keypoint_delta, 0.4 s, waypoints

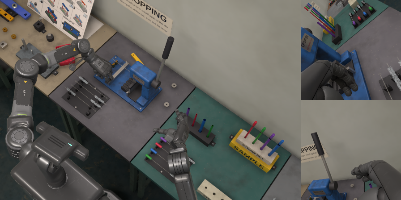R 130 1412 637, -53 55 65, 75 -5 66, 96, tips 15 -12 123, 21 106 124, 4 106 125, -13 107 122, -28 104 102. L -150 1703 994, 11 99 3, -85 8 52, 15, tips 15 -32 124, 24 -63 125, 6 -62 125, -9 -40 66, -21 -39 60. Base. Camera 1799, 4 89 46, 100 -5 0

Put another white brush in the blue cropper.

R500500500500500499500500499 L472506454481488548451505532t500500500i500500500m500500500r500499499l500500500
